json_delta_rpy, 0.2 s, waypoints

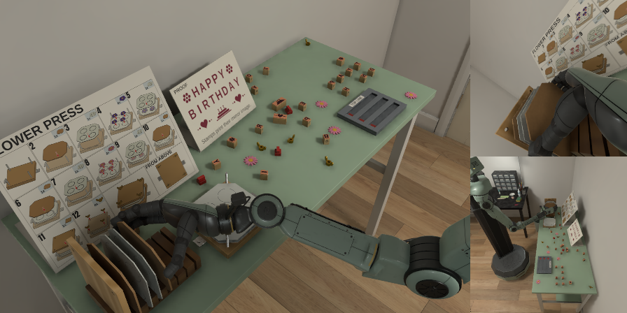R 119 728 114, -75 65 -12, 66 75 0, 115, tips 19 -26 140, 27 138 142, 5 138 143, -16 137 139. Base. Camera -359 512 823, 72 4 -69, 5 -100 -1

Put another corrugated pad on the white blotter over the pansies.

{"arm": {"position": {"x": -1.1, "y": 0.6, "z": 16.3}, "rotation": {"roll": 0.1, "pitch": 0.0, "yaw": 0.3}, "thumb": {"thumb_x": 0.3, "thumb_y": 2.8, "thumb_z": 0.8}, "index": {"index_x": 0.4, "index_y": -9.5, "index_z": 3.9}, "middle": {"middle_x": 0.4, "middle_y": -6.0, "middle_z": 1.7}, "ring": {"ring_x": 0.4, "ring_y": -2.8, "ring_z": 1.0}}}
